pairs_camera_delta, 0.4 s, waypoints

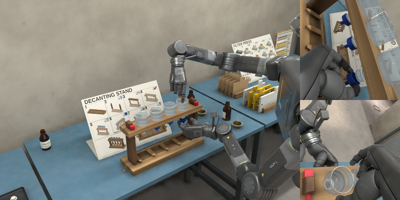R 149 -18 1417, 5 89 45, -1 45 -89, 47, tips 15 4 124, 15 89 126, 6 44 74, -10 40 66, -21 40 60. L 160 98 1470, -37 -41 83, 89 -43 18, 15, tips 15 -25 124, 15 -64 126, 7 -45 63, -11 -43 56, -22 -42 51. Base. Camera 910, -4 -89 -45

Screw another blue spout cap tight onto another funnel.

R: position x=+5 y=+19 z=+8 rotation rx=-0.7 ry=-17.4 rz=-8.5 grip=+1 thumb thumb_x=-1 thumb_y=-1 thumb_z=+0 index index_x=+0 index_y=+0 index_z=+0 middle middle_x=+0 middle_y=+0 middle_z=+0 ring ring_x=+0 ring_y=+0 ring_z=+0 little little_x=+1 little_y=+0 little_z=-1 | L: position x=+0 y=+0 z=+0 rotation rx=+0.0 ry=+0.0 rz=+0.1 grip=-15 thumb thumb_x=+2 thumb_y=-22 thumb_z=-6 index index_x=+3 index_y=+21 index_z=-7 middle middle_x=+0 middle_y=+0 middle_z=+0 ring ring_x=+0 ring_y=+0 ring_z=+0 little little_x=+1 little_y=+0 little_z=+1 | base forward=+0 left=+0 turn_left=+0.0
